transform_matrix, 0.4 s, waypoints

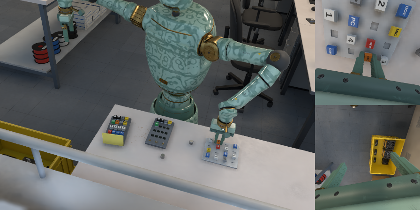R 443 -438 1054, 0 0 -100, 76 65 0, 110. L 287 457 765, -1 0 -100, 40 -92 -1, 17. Base. Camera 1284 802 1817, -61 -45 -65, -64 77 7
right matrix: -0.645 0.764 0.001 0.443 0.764 0.645 0.001 -0.438 0.000 0.001 -1.000 1.054; gripper: 0.110
left matrix: 0.916 0.402 -0.015 0.287 0.402 -0.916 0.000 0.457 -0.014 -0.006 -1.000 0.765; gripper: 0.017
base: 0.000 0.000 0.000

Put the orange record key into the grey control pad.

left matrix: 0.914 0.406 -0.015 0.287 0.406 -0.914 0.000 0.456 -0.013 -0.006 -1.000 0.791; gripper: 0.000
